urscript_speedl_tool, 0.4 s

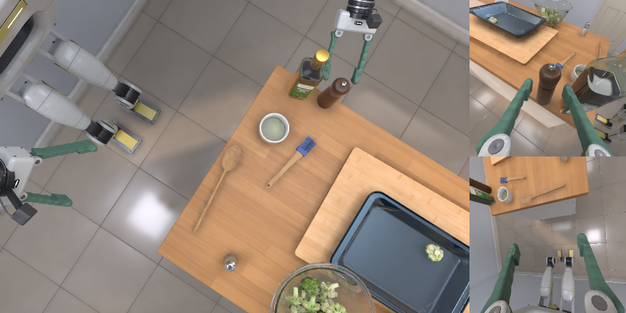R -337 704 20, 42 91 6, -48 27 -84, 124. L 295 879 294, -11 58 -81, -99 0 13, 66. Camera 1019, 0 100 8, 100 0 0

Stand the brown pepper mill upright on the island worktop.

speedl(in_tool([0.000, 0.000, 0.000, 0.00, 0.00, 0.00]), a=5) # right
rq_move(0) # right
speedl(in_tool([-0.002, 0.000, 0.093, 0.00, 0.00, 0.00]), a=5) # left
rq_move(120) # left
